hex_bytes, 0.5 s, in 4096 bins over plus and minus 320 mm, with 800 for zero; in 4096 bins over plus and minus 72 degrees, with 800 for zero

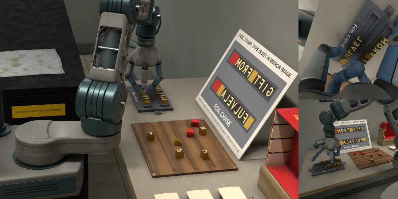R 13 701 1608, 0 100 1, 100 0 0, 26, tips 0 -23 157, 125 0 136, 0 22 157, 24 0 98. Base. Camera 758, 2 42 91, 100 -5 0

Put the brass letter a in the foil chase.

4B98647F97FE7F4B83D6C800800800800800800800800800800800800800800800
